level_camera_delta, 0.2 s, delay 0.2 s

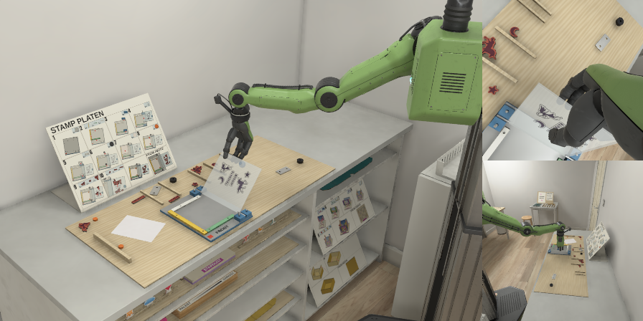R -21 915 1658, -37 80 -46, 53 60 60, 40, tips 15 20 124, 23 75 125, 6 75 125, -10 40 66. Base. Camera 1067, 1 49 87, 100 -2 0

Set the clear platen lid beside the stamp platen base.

R501501502500502501501t499500500i500499499m500501500r500500500 B500500500
